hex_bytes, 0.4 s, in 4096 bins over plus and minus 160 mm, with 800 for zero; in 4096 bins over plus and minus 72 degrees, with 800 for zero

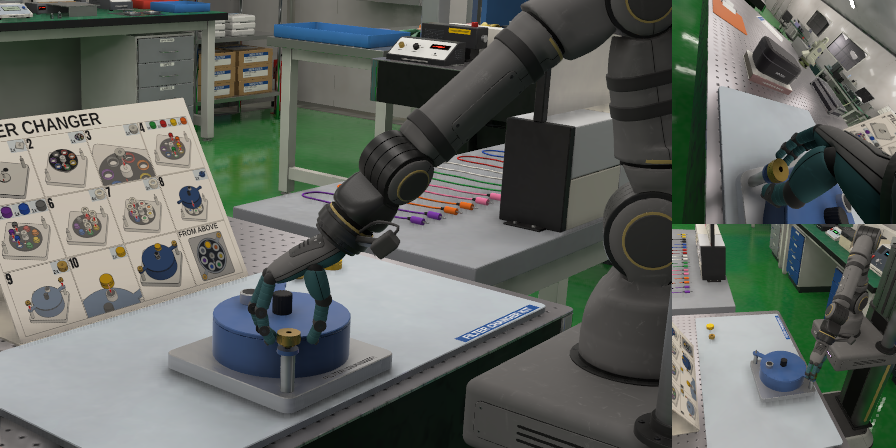R -31 434 1157, 0 100 0, -100 0 2, 34, tips 13 16 105, 20 63 106, 6 62 106. Base. Camera 537, 1 26 97, 100 -4 0

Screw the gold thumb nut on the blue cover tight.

7F17FE8097FD7FE65394B800800800800800800800800800800800800
